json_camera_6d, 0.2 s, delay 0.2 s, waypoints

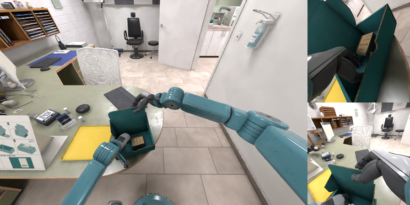R -97 30 522, -71 62 32, -28 -67 69, 23, tips 16 28 125, 21 66 125, 4 67 125. L -170 255 610, -15 64 75, -28 70 -66, 26, tips 15 -26 124, 21 -67 126, 4 -68 125. Base. Camera 1376, 0 -72 -70
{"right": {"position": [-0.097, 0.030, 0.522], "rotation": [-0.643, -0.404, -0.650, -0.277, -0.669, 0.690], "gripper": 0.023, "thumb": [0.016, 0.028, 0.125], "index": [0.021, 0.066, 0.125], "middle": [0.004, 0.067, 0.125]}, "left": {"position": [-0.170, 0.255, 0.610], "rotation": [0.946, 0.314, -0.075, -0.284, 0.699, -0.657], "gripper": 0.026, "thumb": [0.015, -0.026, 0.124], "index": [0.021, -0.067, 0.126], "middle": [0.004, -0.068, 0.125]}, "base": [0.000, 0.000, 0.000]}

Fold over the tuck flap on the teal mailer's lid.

{"right": {"position": [-0.105, 0.036, 0.527], "rotation": [-0.643, -0.406, -0.649, -0.276, -0.668, 0.691], "gripper": 0.013, "thumb": [0.015, 0.034, 0.125], "index": [0.021, 0.061, 0.125], "middle": [0.004, 0.061, 0.125]}, "left": {"position": [-0.171, 0.267, 0.621], "rotation": [0.948, 0.308, -0.075, -0.281, 0.706, -0.650], "gripper": 0.012, "thumb": [0.025, -0.032, 0.124], "index": [0.021, -0.068, 0.125], "middle": [0.004, -0.068, 0.125]}, "base": [0.000, 0.000, 0.000]}
